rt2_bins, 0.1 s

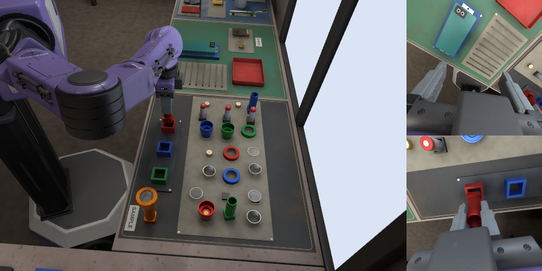R 375 -232 100, 0 0 -100, -35 -94 0, 24. L 581 82 230, 0 0 -100, 0 -100 0, 94. Base. Camera 224 -873 722, 26 60 -75, 94 -35 4

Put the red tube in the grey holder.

0 128 127 124 128 128 128 210 128 128 128 128 128 128 0 128 128 128
